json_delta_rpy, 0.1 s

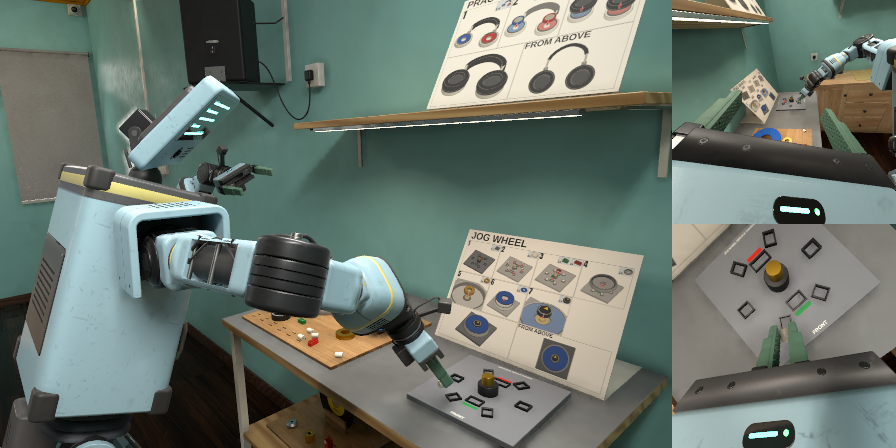R 440 -535 63, 49 -25 -84, -46 -89 0, 13. L 409 103 419, 19 -98 -7, -92 -15 -36, 110. Base. Camera -220 -1069 538, 60 78 -19, 78 -62 -5

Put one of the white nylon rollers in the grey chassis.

{"right": {"position": {"x": 2.6, "y": -1.5, "z": -3.1}, "grip": 0.00}}
